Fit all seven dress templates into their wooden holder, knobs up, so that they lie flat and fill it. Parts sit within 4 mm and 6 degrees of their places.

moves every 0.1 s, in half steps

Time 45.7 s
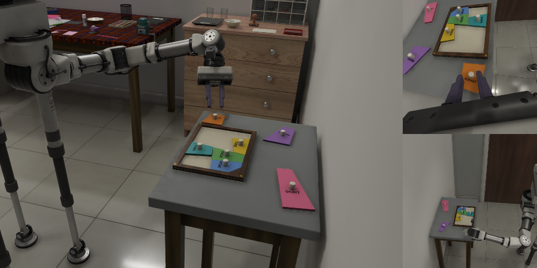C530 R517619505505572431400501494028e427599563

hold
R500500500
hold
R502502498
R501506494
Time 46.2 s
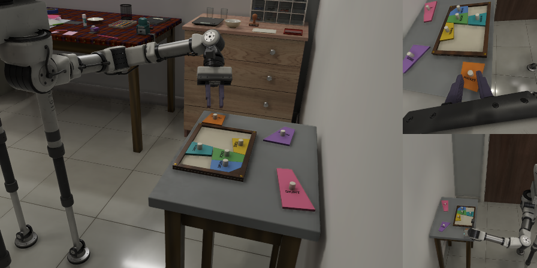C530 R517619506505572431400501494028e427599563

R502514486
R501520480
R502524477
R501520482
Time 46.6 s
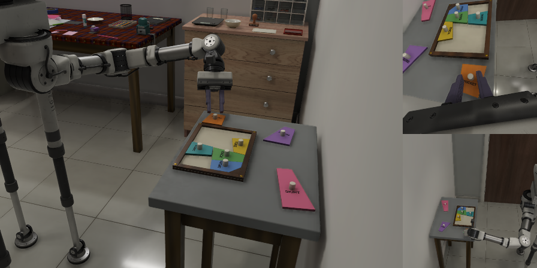C530 R517623502505572431400501494028e428602562

R500514486
R501508492
hold
hold
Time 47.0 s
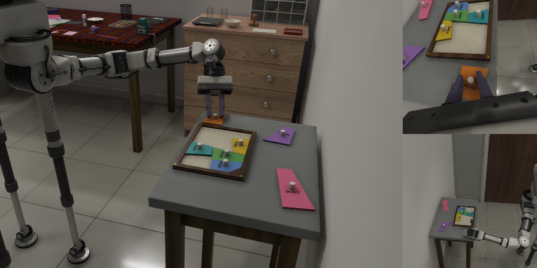C530 R517625500505572431400501494028e428603562

R500500500500500500472
hold
hold
hold
hold
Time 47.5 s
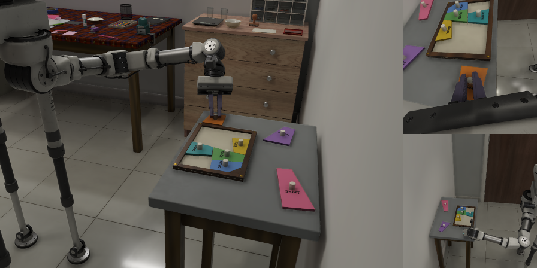C530 R517625500505572431400501494013e428603562

hold
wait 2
R500482500
R500462500
R499450496502494500500
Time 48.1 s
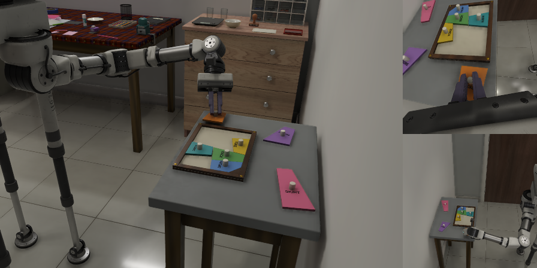C530 R517621500505572431400501494012e428601562

R499450492502486500500
R497464482500474498500
R495484472500466498500e465488518
R493498459500462498500
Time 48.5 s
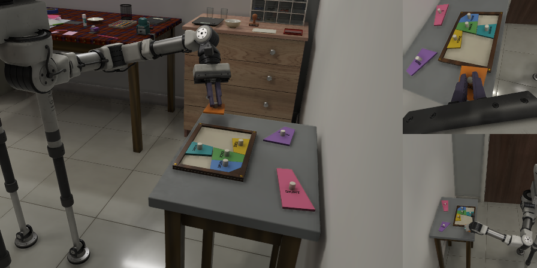C530 R516614496517572433403502477012e424597565

R492500451502462498500
R491500447502462498500
R491500445500460498500
R491500445500460498500
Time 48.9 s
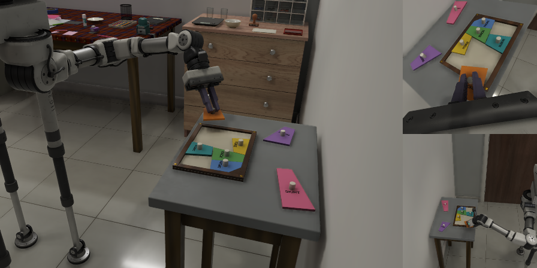C530 R515614487534572440411504454012e418592567

R491500445502460500500
R491500447502460500500
R491500447502460500500
R491500447502462500500
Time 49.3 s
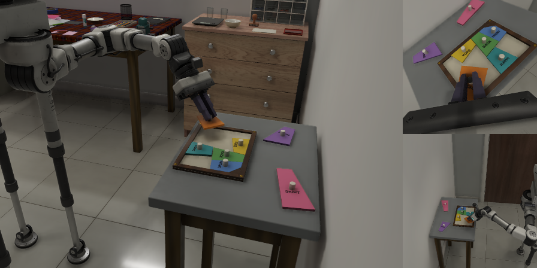C530 R512614474552573455430505428012e420581567

R489500447502460500500
R489500447502460498500e557468468
R491500447500460498500
R491500447500460500500
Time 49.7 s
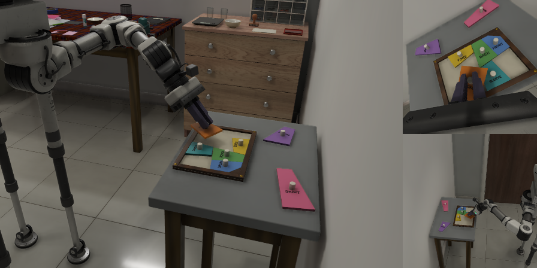C530 R510614463562572470450507414012e432573560

R491498447502460500500
R489498445502460500500
R489498445502460500500
R489500447502460500500
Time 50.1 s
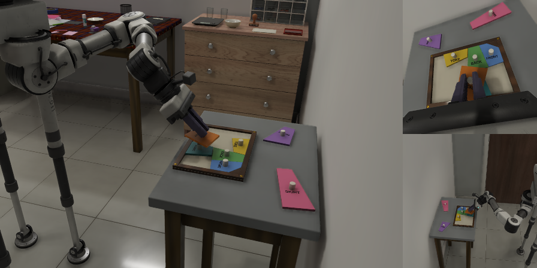C530 R507614450568573492480507402012e450566544

R489500449502462500500
R490502453502462500500
R491506461502462502500
R493514471502466502500
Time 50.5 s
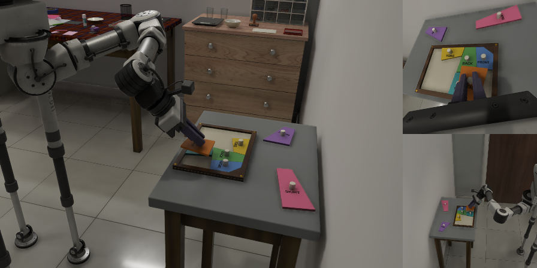C530 R505614440568573512508509401012e463562524

R495524483502472500500
R498524490500484500500
R499520496
R500510500500498500500
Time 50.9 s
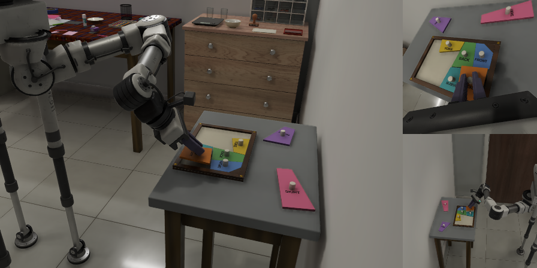C530 R505618438565573521521509403012e468564516

hold
hold
hold
R500502500
R500504500
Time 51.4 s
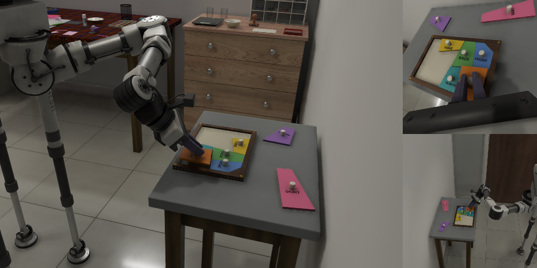C530 R505619438565573522522509403012e468564515

R500508500498500502500
R500508500
R500508500
R500506498
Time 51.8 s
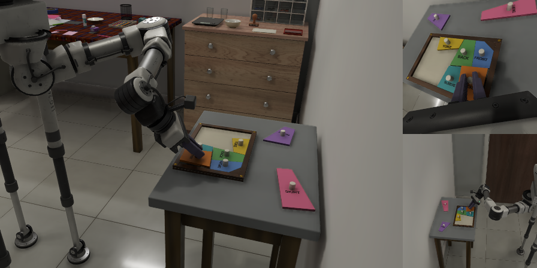C530 R505621438564573521522509403012e468565516

R499504496
R501502496
R503502495500500498500
R503502495497500496500
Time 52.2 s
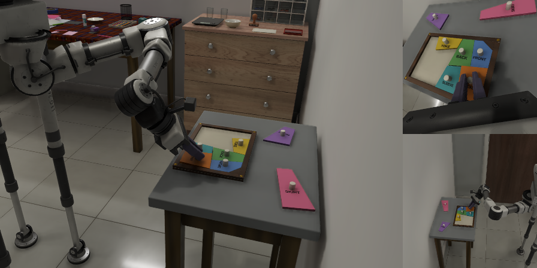C530 R505622437565573521522509403012e469566515

R502504498491500495500
R500506500487500494500
R500508500489500494500
R500508500493500495500
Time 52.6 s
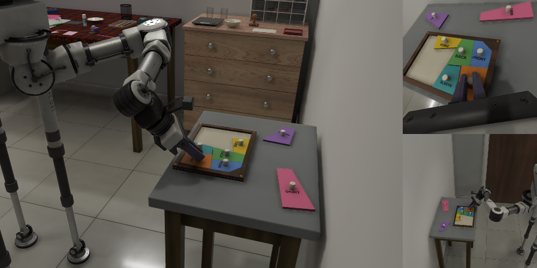C530 R505623437567572517522502402012e468568518

R500506500495500497500
hold
hold
R500500500
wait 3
R500500500500500500516
hold
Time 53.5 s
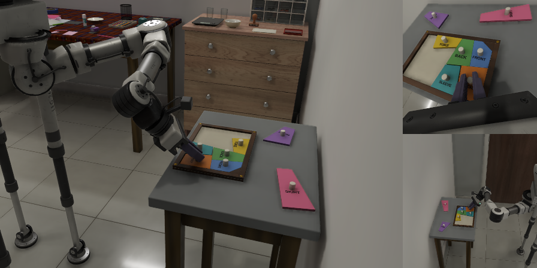C530 R505623437568571515522500402012e468568519

hold
hold
hold
hold
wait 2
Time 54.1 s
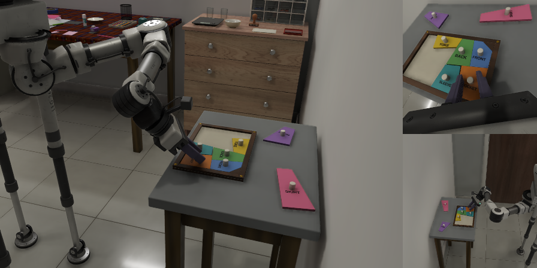C530 R505623437568571515522500402028e468568519

R500490500
R502480498
R508470497
R515468491
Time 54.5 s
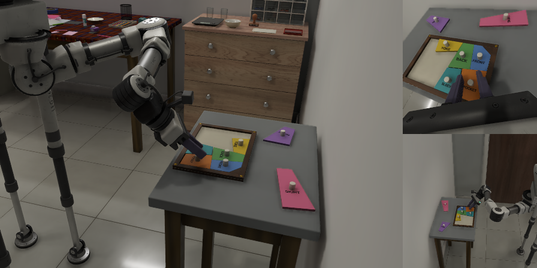C530 R506618437568571515522500402028e467566518

R537478481500498500500
R561490467
R580498456502496498500
R589500450501496496500
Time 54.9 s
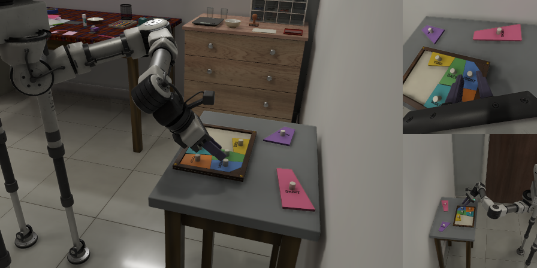C530 R519616429569571517524500403028e470566511

R593502448499496496500
R595502449500494498500
R595502449500494498500
R593502450501496496500
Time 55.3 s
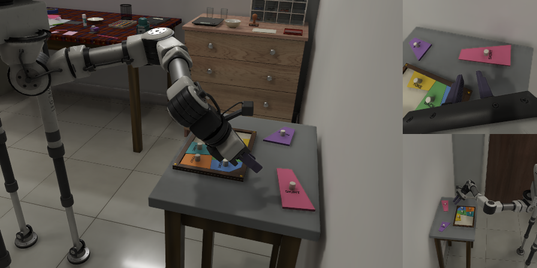C530 R539616418569570520528500404028e474569496

R585506453501496496500
R576508457
R554510471
R530508485500500498500
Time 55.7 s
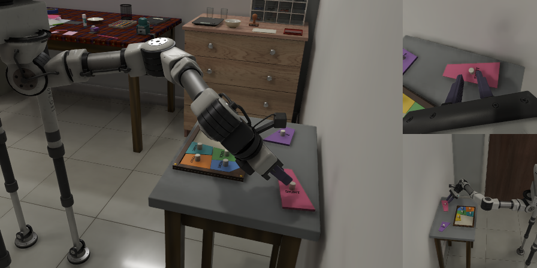C530 R553618411569569522530500405028e476572482

R511504494
hold
hold
hold
R509508503
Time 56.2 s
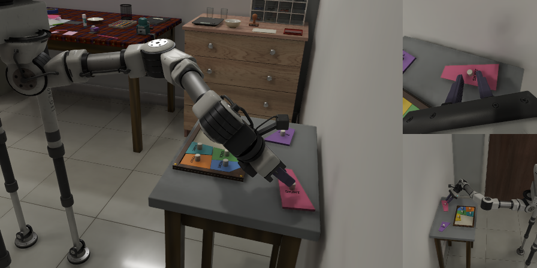C530 R553618410570568522530500405028e476573481

R515514506
R522522508
R522522508
R519520507
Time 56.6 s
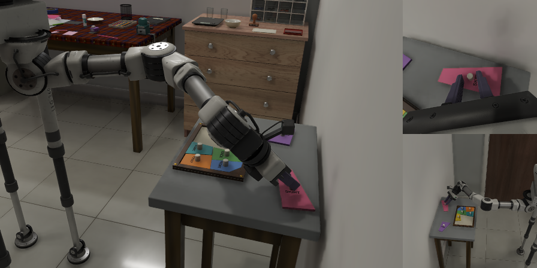C530 R557622412570568522530500405028e476575480

R513514504
R509508503
R504504501
hold
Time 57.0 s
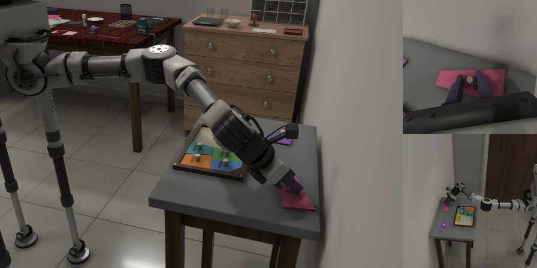C530 R559624412570568522530500405028e476577480

hold
R500500500500500500472
hold
hold
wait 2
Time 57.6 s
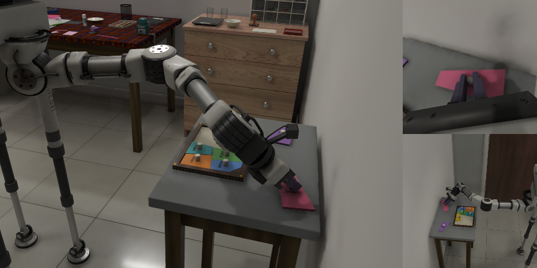C530 R560624412570568522530500405013e476577480

hold
hold
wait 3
R500482500
R500464502
